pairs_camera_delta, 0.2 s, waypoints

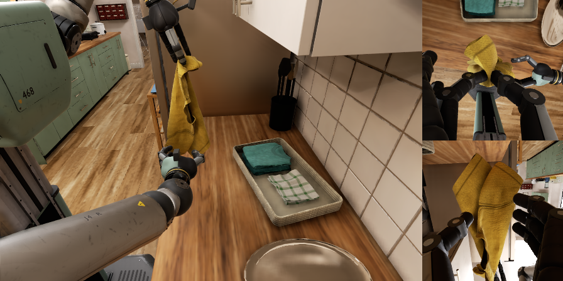R -87 43 687, -5 -32 95, -100 10 -2, 54, tips 0 -36 145, 23 35 147, 0 35 147, -23 35 147. L -84 -236 651, 37 80 47, 14 45 -88, 0, tips 0 5 144, 23 -78 145, 0 -12 145, -23 -78 145. Base. Camera 1524, -4 -83 -55

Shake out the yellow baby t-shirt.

R: position x=+3 y=-5 z=+14 rotation rx=+2.6 ry=-1.7 rz=-0.2 grip=+2 thumb thumb_x=+0 thumb_y=-1 thumb_z=+0 index index_x=+0 index_y=-1 index_z=+0 middle middle_x=+0 middle_y=-1 middle_z=+0 ring ring_x=+0 ring_y=-1 ring_z=+0 | L: position x=+0 y=+0 z=+1 rotation rx=+2.7 ry=+5.7 rz=+3.5 thumb thumb_x=+0 thumb_y=-14 thumb_z=-8 index index_x=+0 index_y=+0 index_z=+0 middle middle_x=+0 middle_y=+23 middle_z=-10 ring ring_x=+0 ring_y=+0 ring_z=+0 | base forward=+0 left=+0 turn_left=+0.0
